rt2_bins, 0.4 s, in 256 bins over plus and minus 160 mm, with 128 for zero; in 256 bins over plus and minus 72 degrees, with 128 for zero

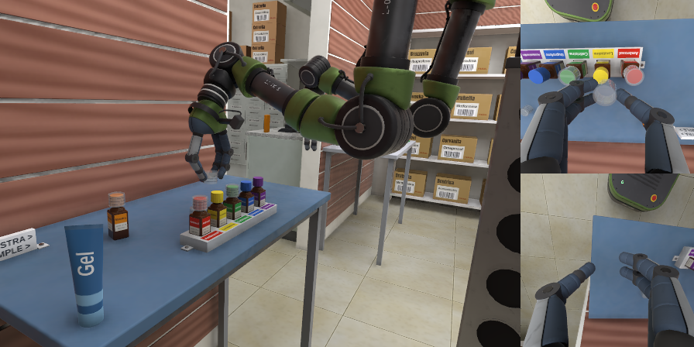R 477 -182 945, -3 6 -100, -42 90 7, 34, tips 0 -26 145, 12 25 147, -12 25 147. L 412 302 928, 1 -4 -100, -11 99 -4, 24, tips 0 19 145, 12 -21 146, -12 -21 146. Base. Camera -155 765 1091, 66 -72 -22, -73 -68 4

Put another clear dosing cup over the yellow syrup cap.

0 128 128 128 128 128 128 186 128 128 128 128 128 128 128 128 128 125 124 121 127 128 124 237 128 128 128 128 128 128 128 128 128 128 128 128
